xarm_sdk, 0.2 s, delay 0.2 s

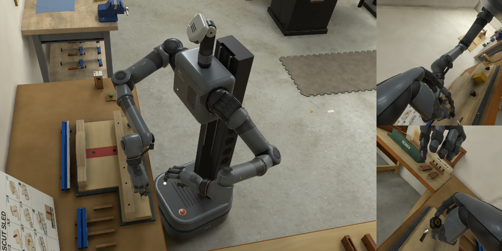R 480 271 101, 1 4 -100, 15 99 4, 15, tips 16 24 124, 25 66 125, 6 45 63, -14 42 56. L 368 342 205, 38 -55 -74, -43 61 -67, 45, tips 17 -16 123, 26 -77 125, 6 -77 125, -15 -78 121. Base. Camera 848 1089 1454, -39 -57 -72, -87 49 8
right.set_servo_cartesian([480.1, 271.5, 101.3, 177.5, 0.3, 171.1])
right.set_gripper_position(132)
right.move_thumb(15.7, 23.9, 123.6)
right.move_index(25.2, 65.6, 125.0)
right.move_middle(5.6, 45.0, 63.4)
right.move_ring(-13.5, 42.4, 56.4)
left.set_servo_cartesian([368.0, 342.4, 204.8, -138.2, -0.3, -145.1])
left.set_gripper_position(396)
left.move_thumb(16.5, -16.0, 123.5)
left.move_index(26.3, -77.1, 124.6)
left.move_middle(5.6, -77.4, 124.7)
left.move_ring(-15.3, -77.7, 121.2)
base.move(0.0, 0.0, 0.0)

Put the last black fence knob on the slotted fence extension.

right.set_servo_cartesian([484.1, 269.2, 80.7, 177.5, 0.3, 171.1])
right.set_gripper_position(0)
right.move_thumb(20.7, 42.9, 118.6)
right.move_index(23.2, 47.6, 119.0)
right.move_middle(5.6, 44.5, 63.7)
right.move_ring(-13.3, 41.7, 57.0)
left.set_servo_cartesian([367.8, 342.3, 204.9, -138.1, -0.3, -145.1])
left.move_thumb(16.4, -15.4, 123.5)
left.move_index(26.6, -76.5, 124.6)
left.move_middle(5.6, -77.0, 124.7)
left.move_ring(-15.7, -77.0, 121.2)
